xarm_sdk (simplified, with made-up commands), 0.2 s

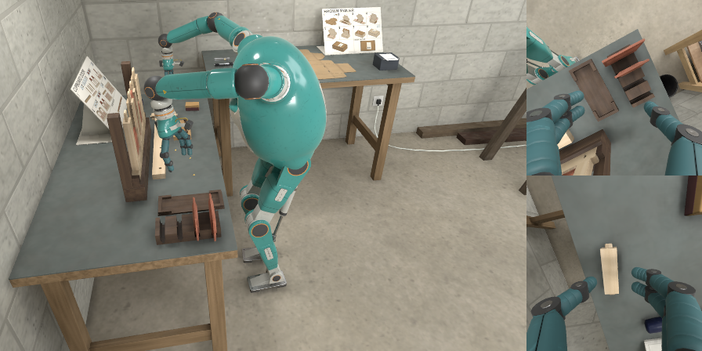R 404 -650 837, -2 -1 -100, 15 99 -1, 48, tips 0 -33 145, 12 32 146, -12 32 146. L 372 390 1004, -16 10 -98, 51 86 1, 84, tips 0 51 145, 12 -50 147, -12 -50 147. Base. Camera 325 1516 1703, -16 -81 -57, -98 19 1
right.set_servo_cartesian([404.5, -650.5, 836.7, -179.3, -0.8, 171.3])
right.set_gripper_position(324)
right.move_thumb(0.0, -33.1, 145.1)
right.move_index(11.5, 32.0, 146.1)
right.move_middle(-11.5, 32.0, 146.4)
left.set_servo_cartesian([371.7, 390.2, 1003.8, 179.6, -11.1, 149.6])
left.set_gripper_position(566)
left.move_thumb(0.0, 51.0, 145.4)
left.move_index(11.5, -50.2, 146.7)
left.move_middle(-11.5, -50.0, 146.5)
base.move(0.0, 0.0, 0.0)

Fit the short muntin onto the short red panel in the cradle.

right.set_servo_cartesian([409.5, -658.0, 827.7, -179.6, -0.4, 171.8])
right.set_gripper_position(277)
right.move_thumb(0.0, -28.1, 145.1)
right.move_index(11.5, 28.0, 146.1)
right.move_middle(-11.5, 28.0, 146.4)
left.set_servo_cartesian([371.7, 390.2, 1004.0, 179.6, -11.1, 149.6])
left.set_gripper_position(569)
left.move_thumb(0.0, 51.6, 145.3)
left.move_index(11.5, -50.8, 146.6)
left.move_middle(-11.5, -50.9, 146.4)
base.move(0.0, -0.1, 0.0)
